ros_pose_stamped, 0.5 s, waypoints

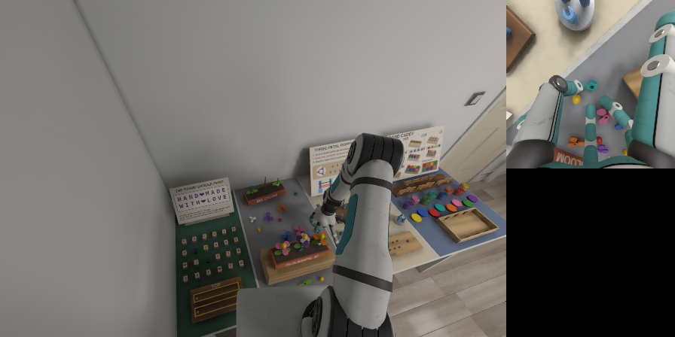R 512 -181 50, 0 0 -100, -14 99 0, 33, tips 0 -24 147, 113 -37 129, 14 20 147, -14 20 147, -111 -36 131. Base. Camera 23 181 1009, 69 -4 -72, -5 -100 0
pose: {position: {x: 0.5117, y: -0.1808, z: 0.0505}, orientation: {x: 0.068, y: -0.998, z: 0.001, w: 0.000}}
gripper: {position: 0.0327}
thumb: {thumb_x: 0.0000, thumb_y: -0.0243, thumb_z: 0.1467}
index: {index_x: 0.1130, index_y: -0.0370, index_z: 0.1290}
middle: {middle_x: 0.0141, middle_y: 0.0198, middle_z: 0.1467}
ring: {ring_x: -0.0144, ring_y: 0.0199, ring_z: 0.1468}
little: {little_x: -0.1114, little_y: -0.0360, little_z: 0.1306}
base: {forward: 0.0000, left: 0.0000, turn_left: 0.000}

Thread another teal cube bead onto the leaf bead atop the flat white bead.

pose: {position: {x: 0.5117, y: -0.1806, z: 0.0424}, orientation: {x: 0.134, y: -0.991, z: 0.001, w: 0.002}}
gripper: {position: 0.0334}
thumb: {thumb_x: 0.0000, thumb_y: -0.0241, thumb_z: 0.1472}
index: {index_x: 0.1127, index_y: -0.0363, index_z: 0.1295}
middle: {middle_x: 0.0142, middle_y: 0.0201, middle_z: 0.1468}
ring: {ring_x: -0.0145, ring_y: 0.0202, ring_z: 0.1468}
little: {little_x: -0.1131, little_y: -0.0366, little_z: 0.1288}
